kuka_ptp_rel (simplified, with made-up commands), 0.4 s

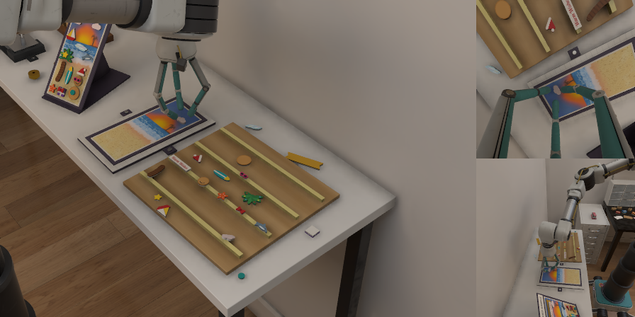R joints 69 -2 -109 71 73 -68 -46, 537 140 38, 2 -1 -100, -60 80 -2, 26, tips 0 -19 199, 17 10 200, -17 10 200. Torso joints 532. Base. Camera -70 -912 925, 45 62 -65, 81 -59 0

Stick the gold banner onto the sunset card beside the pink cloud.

PTP_REL {A1 2.98, A2 6.28, A3 -0.32, A4 2.20, A5 3.22, A6 1.03, A7 -9.73}
GRIP(35.1)
SET_thumb({thumb_x 0.0, thumb_y -4.5, thumb_z 0.0})
SET_index({index_x 3.9, index_y 1.9, index_z 0.0})
SET_middle({middle_x -4.5, middle_y 2.2, middle_z 0.1})
